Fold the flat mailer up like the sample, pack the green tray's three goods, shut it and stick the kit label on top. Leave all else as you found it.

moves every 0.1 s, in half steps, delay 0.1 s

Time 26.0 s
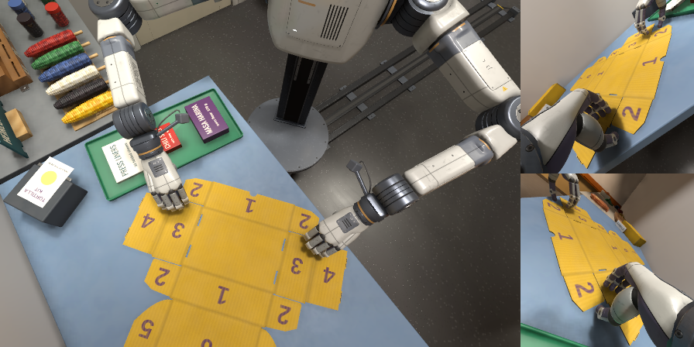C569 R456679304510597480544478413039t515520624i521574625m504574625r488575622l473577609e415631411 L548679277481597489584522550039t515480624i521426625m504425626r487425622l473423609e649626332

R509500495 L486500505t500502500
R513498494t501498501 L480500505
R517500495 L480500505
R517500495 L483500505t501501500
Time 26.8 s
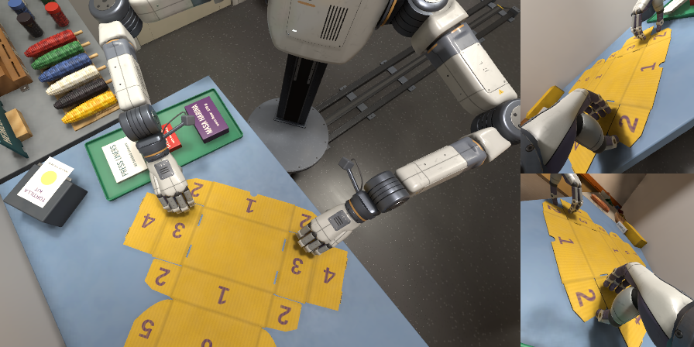C569 R460679302510597480544478413044t512515625i521574625m504574625r488575622l473577609e415631409 L543679278481597488584522550044t512484625i521426625m504425626r487425622l473423609e647627331

Rt506506500 L496504501t505496500
Rt507507500 Lt506495500
Rt507508500
Rt508509500 Lt507494499
R504496499t508510499 L496498501t507493499
R507490499t509510499 L496490501t508492499
R509478498t509511499 L493478504
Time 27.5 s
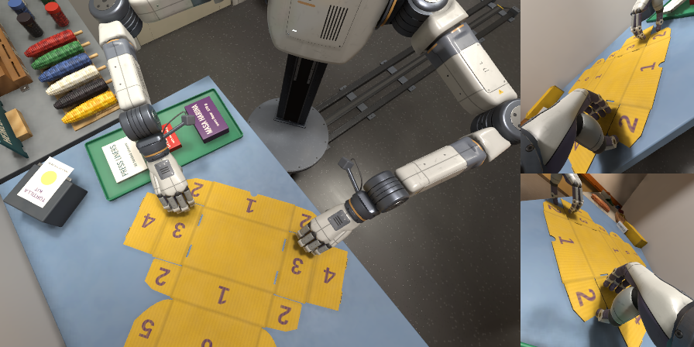C569 R460678302510598480545478413044t512516625i521574625m504574625r488575622l473577609e415631409 L543678278482598489584522550044t512485624i521426625m504425626r487425622l473423609e647626331

R510468496t510511499 L490468504t509490499
R514460495t510512498 L484460506t510489499e493478493
R522458494t510513498 L478456506t510488499
R529458493t511513498 L471458510t511487499
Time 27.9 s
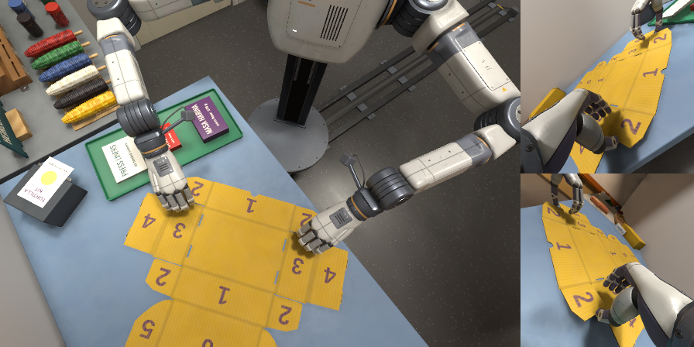C569 R461672302509598480545478413043t513516625i521574625m504574625r488575622l473577609e415629408 L543673279482598488584522550045t512485624i521426625m504425626r487425622l473423609e647624330

R534462490t511514498 L467462511t511486499
R540470488t511514498 L461470511t512486499
R542476486t511514498 L458476511t512486498
R522484491t511513498 L476482506t512486498
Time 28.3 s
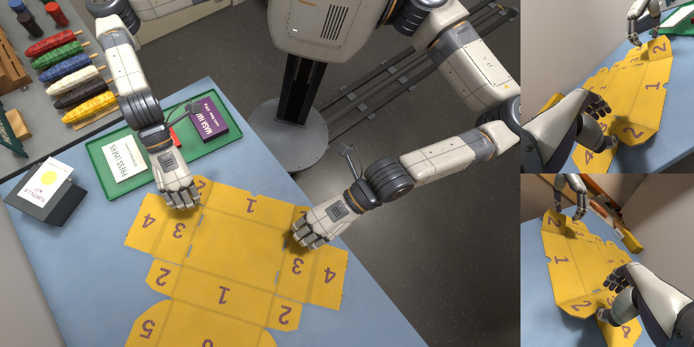C569 R467664301509598480545478413040t514519624i521574625m504574625r488575622l473577609e416627405 L537664280482598488584522550042t513483624i521426625m504425626r487425622l473423609e644621328

R493492498 L504490496
R451508509t504504500 L542508484
R427522521t498497501e485496546 L570522479t499501500
R432550521t492491502e488504543 L569552483t493508501
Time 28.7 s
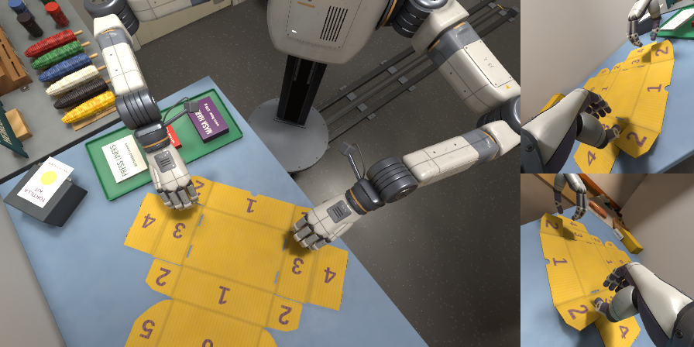C569 R461664302510598480544478413029t524530623i521574625m504574625r488575622l473577609e414626408 L542664279481598489584522550030t524470623i521426625m504425626r487425622l473423609e647620330

R458576514t492490502 L543578488t491510502
R501572499t494492501 L499572499
R535540487t497496500 L463540507t496505501
R555494483 L444494516
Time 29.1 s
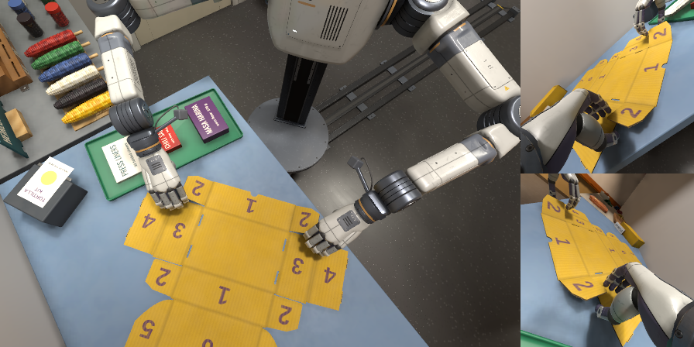C569 R458675303510597480544478413039t516520625i521574625m504574625r488575622l473577609e414629411 L546676278481597489584522550039t516479624i521426625m504425626r487425622l473423609e650625332

R552466485 L450466516e468488480
R552456485 L450454516e468482480
R556460484 L445460517e466484480
R560474483 L440474517e456492478
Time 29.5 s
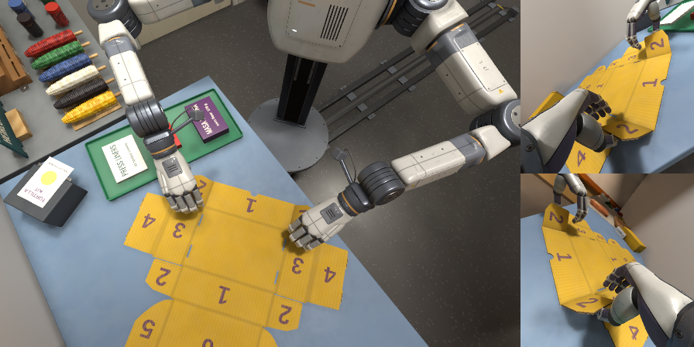C569 R470669299510597480544478413040t515519624i521574625m504574625r488575622l473577609e417629403 L534669281481597489584523550041t514481625i521426625m504425626r487425622l473423609e641623327

R563486480 L437486517e450498478
R565502482 L435502518t501498499e450508481
R563514480 L437516520e450514483
R556530484 L443532517t502498499
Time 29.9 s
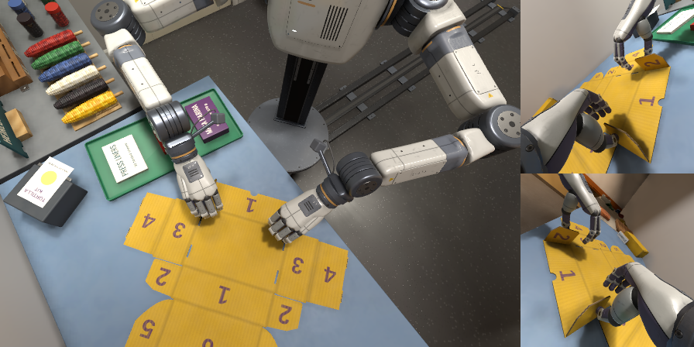C569 R482668296510597480544478413041t514518624i521574625m504574625r488575622l473577609e421630395 L521668285481597489584522550041t514482624i521426625m504425626r487425622l473423609e631624323

R547544487t501502500 L451542515t502498500
R534548490t502502500 L466546510
R522540494 L478540506
R511526498 L491526502
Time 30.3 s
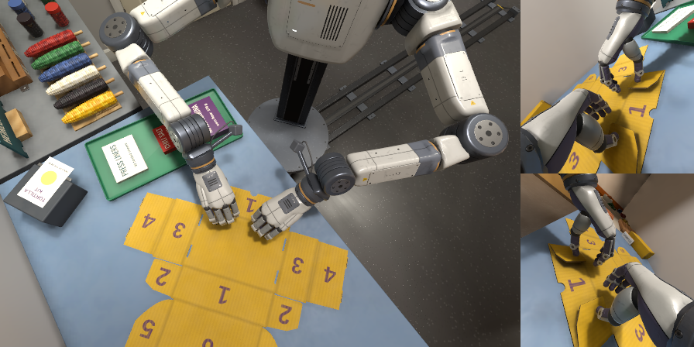C569 R490676294510597480544478413039t515520624i521574625m504574625r488575622l473577609e424635390 L514677287481597489584522550040t515480624i521426625m504425626r487425622l473423609e624629322

R503510500
R501494499 L499494499
R497472497t503500501 L500472497
R489444499t503500501 L509444495t502500501
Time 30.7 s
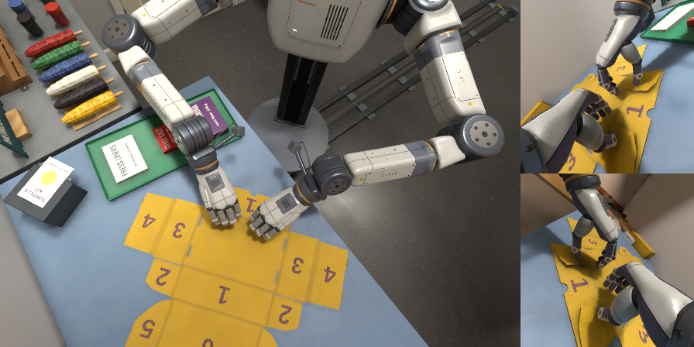C569 R490676294510598480544478413039t515520624i521574625m504574625r488575622l473577609e425635390 L513676287481598489584522550039t515480624i521426625m504425626r487425622l473423609e624629322

R477424507e484458509 L523424495e523456498
R465416513t501500500 L536418492e531450501
R460422512t499505500i500497500m500496500r500496500l500496500 L542422489t499496500i500503500m500504500r500504500l500504500
R465448513497490506500i500495500m500495500r500495500l500495500 L536450492494508497500t499495499i500504500m500506499r500505500l500505500
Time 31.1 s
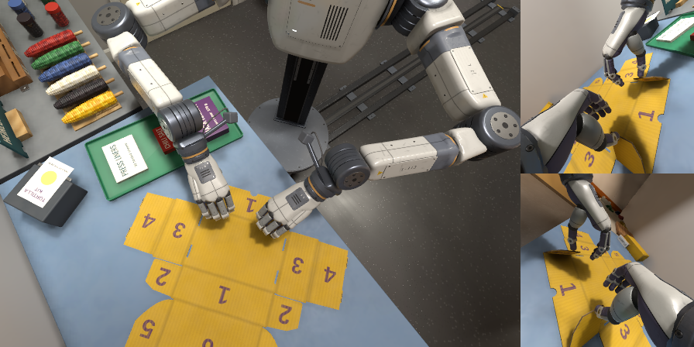C569 R484659295510597480544477413038t517521625i521574625m504574626r488574622l473576609e421627393 L519660286481597488584523550038t516479625i521426625m504426626r487426622l473424609e630620322

R478478515491478514500m500495500r500495500l500495500 L525476501486520494500i500504500r500505500l500505500
R486498518489470518500t499504499i500499500m500499500r500497500l500497500 L520496507481528491500t500499500i499500500m500501500r500503500
R491502517488470519500t499501500i500498500m500499500 L517502506479530492500t500493499i500503500m500501500
R489502515486470518500m500499500 L518502505479530492500t500499500i500501500m500500501
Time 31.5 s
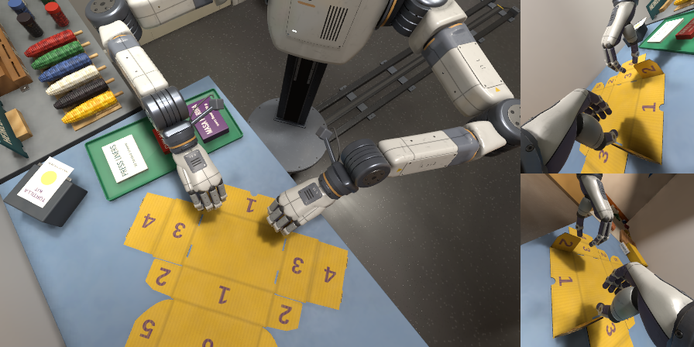C569 R480656298504597474561477424029t515526624i521570625m504570626r488569622l472571609e419625396 L524657286483597480592523533030t515475624i521429625m504430625r487431622l473429609e634618324

R489502515486470518500t500499500 L518502508481532491500t501491498i500506499m500503499
R488500516489470518500 L518500508481532491500t500503501i500501500m500501500
R488500516489470518500 L518500508481530491500
R489502515488470519500 L518500508479530492500
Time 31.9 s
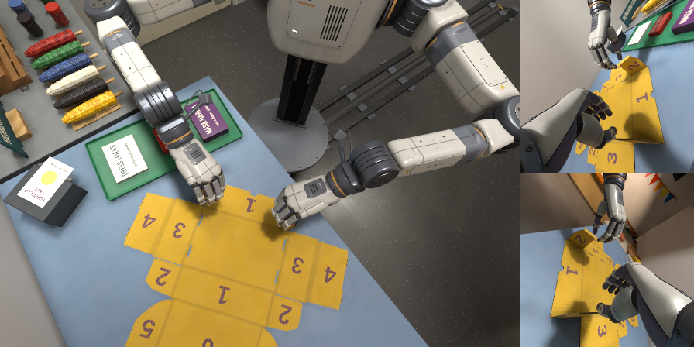C569 R478656301499594467576480438028t515525625i521568625m504568625r488569622l472571609e418625399 L527657287484595472597521512024t516471624i521433625m504432625r487431622l473429609e637617325

R489502515488470519500 L518502508479530492500e514490506
R488502516488468519500 L520502507481530491500
R488500516488468519500 L520500507481530491500
R488502516489470518500 L518502508481530491500
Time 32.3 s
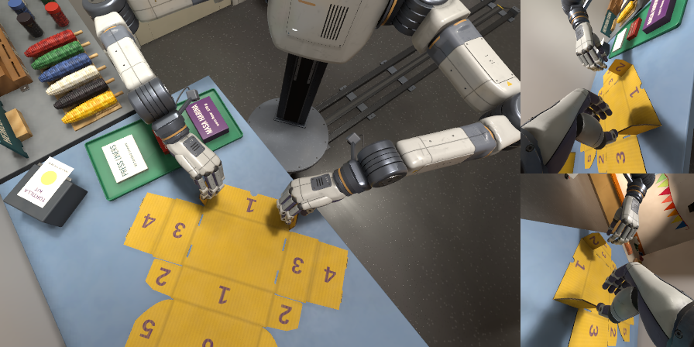C569 R476657304494590457591487460028t515525624i521568625m504568625r488569622l472571609e416624403 L531657288482590461598514487028t515475625i521432625m504432625r487431622l473429609e641615327

R488502514489474515500 L517502506482528492500
R491502511492480512500 L513502505486522494500
R494502508494486508500 L508500503490514495500
R498500504497492506500 L504500502494508497500
